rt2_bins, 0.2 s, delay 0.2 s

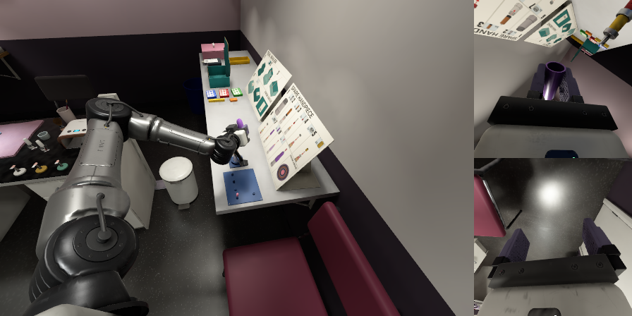R 443 -438 21, 0 0 -100, 0 -100 0, 94. L 469 611 196, 72 65 -23, -69 63 -36, 27. Base. Head 65 46. Camera 194 73 663, 30 63 -72, 91 -43 0

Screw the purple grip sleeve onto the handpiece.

0 128 128 128 128 128 128 0 130 120 114 142 135 118 255 128 128 128 128 128
